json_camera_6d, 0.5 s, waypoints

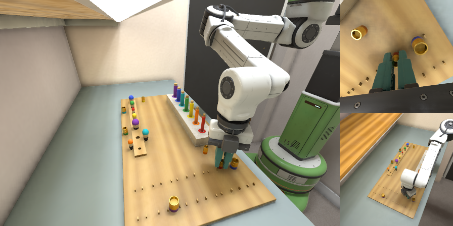R 145 137 428, -1 86 51, 97 13 -20, 12. Camera 1293, 1 -86 -51
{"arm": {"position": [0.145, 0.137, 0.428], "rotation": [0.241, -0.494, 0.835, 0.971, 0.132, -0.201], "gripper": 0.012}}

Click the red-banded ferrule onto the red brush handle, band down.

{"arm": {"position": [0.130, 0.026, 0.447], "rotation": [0.240, -0.493, 0.836, 0.971, 0.132, -0.202], "gripper": 0.000}}
